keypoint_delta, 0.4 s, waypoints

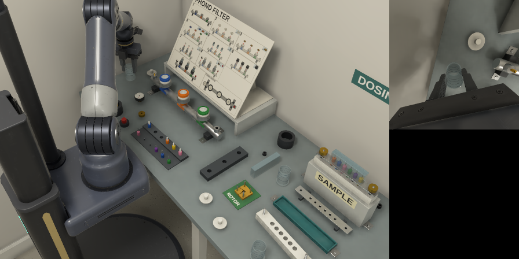R -276 1041 1406, 1 100 0, 95 -1 -30, 38. Base. Camera 1892, 0 70 71, 100 1 0

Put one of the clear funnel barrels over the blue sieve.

R523439484507501504494501494 B500500500
